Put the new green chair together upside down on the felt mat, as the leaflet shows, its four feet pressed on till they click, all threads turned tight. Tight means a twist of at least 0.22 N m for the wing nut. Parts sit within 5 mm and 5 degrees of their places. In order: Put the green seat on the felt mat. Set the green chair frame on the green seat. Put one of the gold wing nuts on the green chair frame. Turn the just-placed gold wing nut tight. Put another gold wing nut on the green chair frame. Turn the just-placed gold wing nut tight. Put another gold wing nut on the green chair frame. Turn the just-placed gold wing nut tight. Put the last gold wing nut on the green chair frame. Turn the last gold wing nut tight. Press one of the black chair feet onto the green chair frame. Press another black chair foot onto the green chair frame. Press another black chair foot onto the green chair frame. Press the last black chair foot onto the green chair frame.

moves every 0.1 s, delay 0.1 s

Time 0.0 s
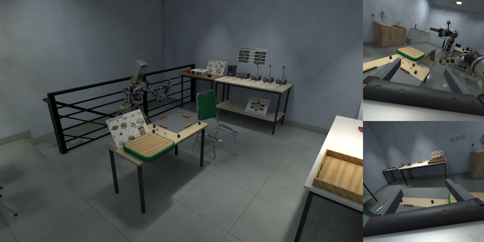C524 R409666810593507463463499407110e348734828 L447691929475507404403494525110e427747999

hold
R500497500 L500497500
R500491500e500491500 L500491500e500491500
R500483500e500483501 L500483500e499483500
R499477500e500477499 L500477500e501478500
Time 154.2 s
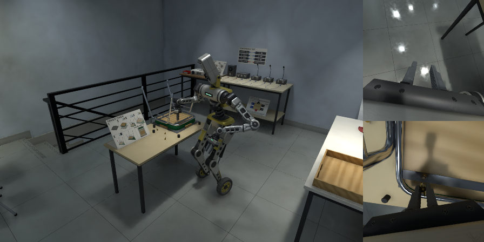C524 R490752829500600498531502595014e555698862 L557757662453585476455500589034e654696670

hold
R500500500
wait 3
R501500500
hold
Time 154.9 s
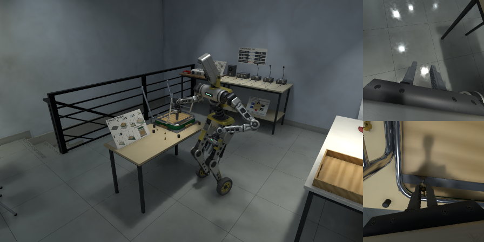C524 R489752830500600500533500594014e554698862 L557757662453585476455500589034e654695670

hold
R499509500
R499517501
R499516501
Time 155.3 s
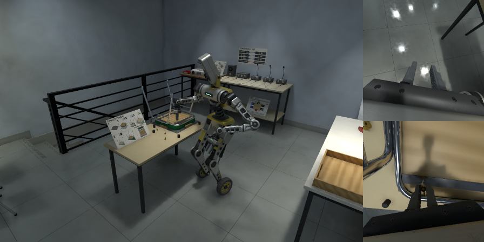C524 R489754830500600500533500594014e554698862 L557757662453585476455500589034e654695670

R500513500
R500512500
R500510500
R500506500
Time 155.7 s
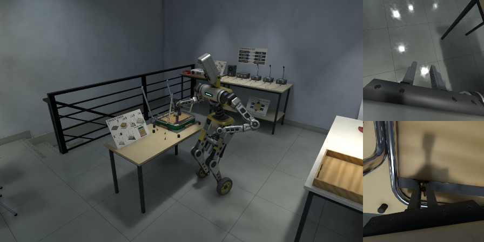C524 R489760830500600500533500594014e554699861 L557757662453585476455500589034e654695670

hold
hold
R500502500500518500500
R500502500500536500500
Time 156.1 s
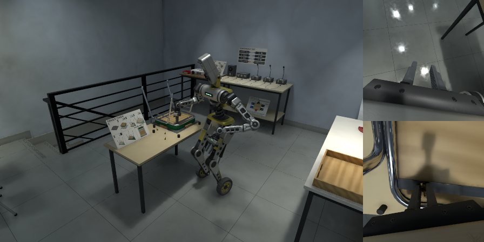C524 R489761830500600500536500593014e554699860 L557757662453585476455500589034e654695670

R500502501500541500500
R500502501500542500500
R500502501500542499500e504513485
R500502501500539499516e501505494
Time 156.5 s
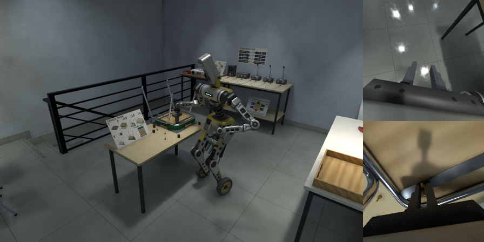C524 R488761830500600500584500554014e558707852 L557757662453585476455500589034e654696670

R500502501500525500500
R500501500500509500500
hold
R501499500
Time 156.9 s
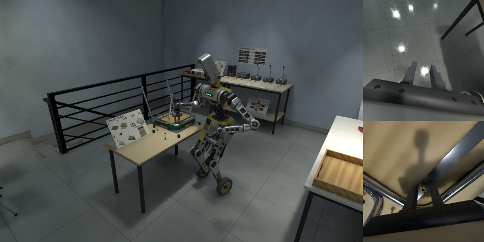C524 R488762830500600500596500527030e558709850 L557757662453585476455500589034e654695670

R503495501
R505491503
R503494508500498500500
R500498513500496500500
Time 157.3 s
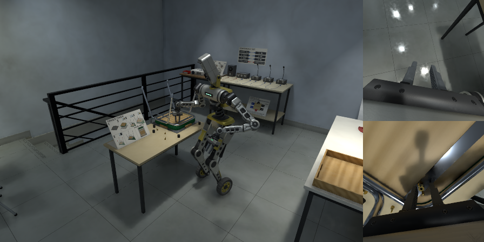C524 R490759831500600500596500528030e559708850 L557757662453585476455500589034e654695670

R503500513500495500500
R509500510500494500500
R512500507500494500500
R515501503500495499500
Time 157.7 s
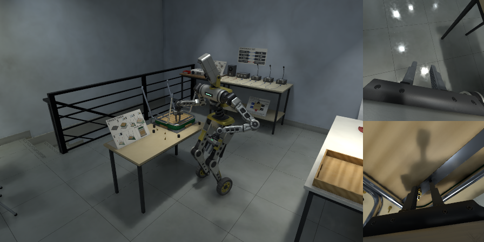C524 R491759836499600500594501535031e561706853 L557757662453585476455500589034e654695670

R513501495500495499500
R509501489500494499500
R507501487500494499500
R507500485500494499500
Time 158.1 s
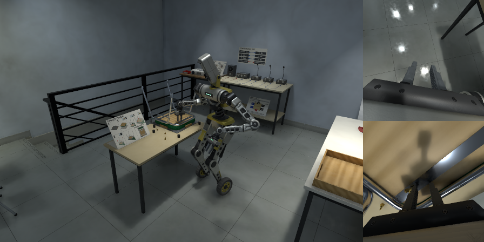C524 R496759834500600500590500543030e565704854 L557757662453585476455500589034e654695670

R500500487500494500500
R492500490500495500500
R487500493499495500500
R485500496499494500500
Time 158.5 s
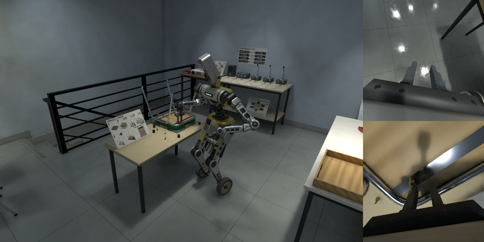C524 R495759829500600501587499550029e564704854 L557757662453585476455500589034e654695670

R485500503500494501500
R488500512500495501500
R489500515500495501500
R490500517501495501500
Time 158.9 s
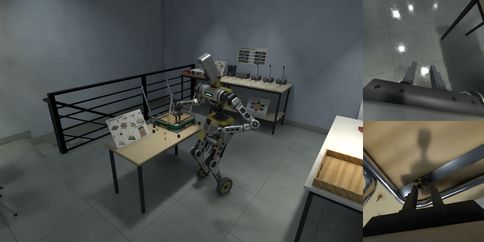C524 R490759831500600499582500558030e558704855 L557757661453585476455500589034e654695670

R497500516501495500500
R505500513500495500500
R510500511500495500500
R514501508501495499500
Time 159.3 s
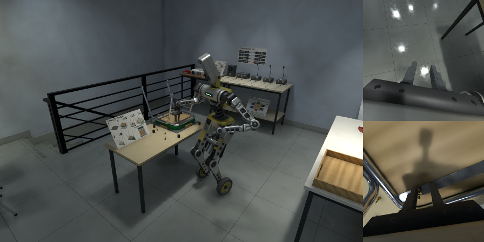C524 R489759836499600499577501564031e558701858 L557757662453585476455500589034e654695670

R514501500501495499500
R512500493500495500500
R511500489500495500500
R511500488500494500500
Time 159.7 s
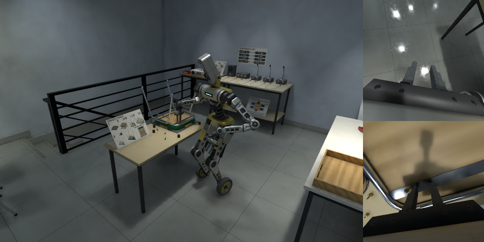C524 R494759836500600500572500570030e562699859 L557757662453585476455500589034e653695670

R504500488500494500500
R496500488500495500500
R490500489499495500500
R488500492499494500500
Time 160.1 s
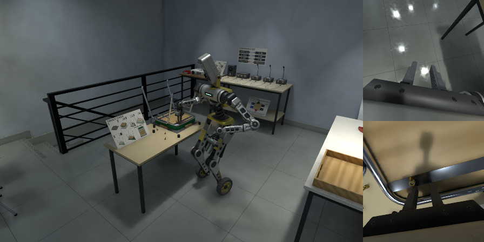C524 R495760831500600501565500576029e561699859 L557757662453585476455500589034e654695670

R485500498499494500500
R484500506500495501500
R485500511500495501500
R485500513500495501500
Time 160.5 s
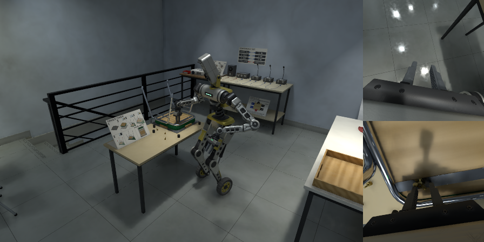C524 R490760831501600500559500581030e556699860 L557757661453585476455500589034e654695670

R492500514500495500500
R500500515501495500500
R506500513501495500500
R510500512501495500500
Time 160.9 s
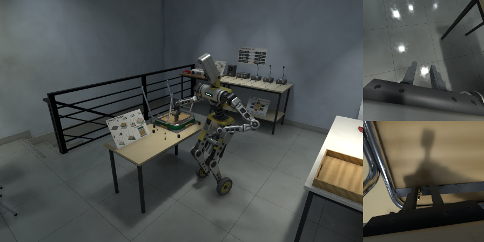C524 R487760836500600499552501586031e554697862 L557757661453585476455500589034e654695670

R514501505500495500500
R514501497500495500500
R514500494500495499500
R515500492500494499500
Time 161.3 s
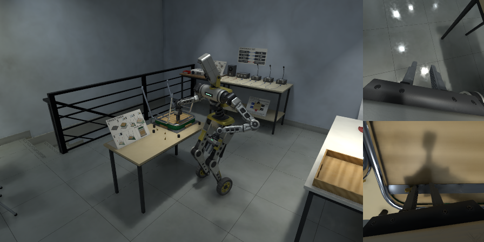C524 R492760838499600500545501589030e559694863 L557757662453585476455500589034e653695670

R508500489500494500500
R500501487500494500500
R494500487500494500500
R491500489500495500500
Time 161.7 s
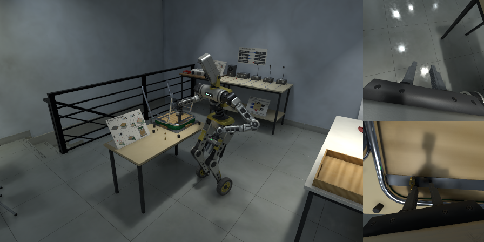C524 R495760833500600500537500593029e560694863 L557757662453585476455500589034e654695670

R487500494499495500500
R483500501499494500500
R482500505500495500500
R482500507500495501500
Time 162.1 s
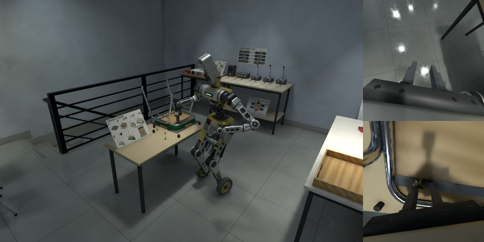C524 R490760831501600500529500596030e554694864 L557757662453585476455500589034e654695670

R488500510500495501500
R495500513500495501500
R502500515501495500500
R506500515501495500500
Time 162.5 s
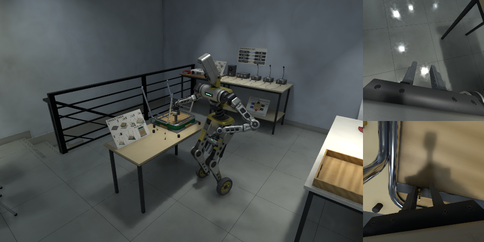C524 R485760835500600499521501598031e550693865 L557757661453585476455500589034e654695670

R511500510501495500500
R515501502501495500500
R515501498501494499500e514501498
R517501497500494498500e516506494
